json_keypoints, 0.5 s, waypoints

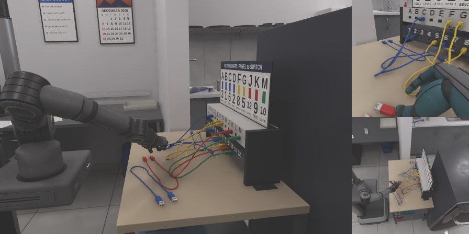R 443 103 54, -21 63 -75, 94 33 1, 13, tips 13 22 104, 13 58 105, 5 36 63. Base. Camera 433 -774 394, 10 97 -23, 99 -11 -3
{"arm": {"points": [468.5, 28.2, 143.7, 427.6, 98.0, 53.6, 458.6, 108.7, 53.8], "thumb": [12.6, 21.6, 104.0], "index": [13.0, 57.6, 105.2], "middle": [5.4, 36.2, 62.5]}, "base": [0.0, 0.0, 0.000]}

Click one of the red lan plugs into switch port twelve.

{"arm": {"points": [468.2, 31.8, 126.5, 423.6, 99.5, 36.5, 454.4, 111.6, 36.4], "thumb": [12.0, 21.4, 104.0], "index": [13.0, 57.5, 105.2], "middle": [5.4, 36.1, 62.5]}}
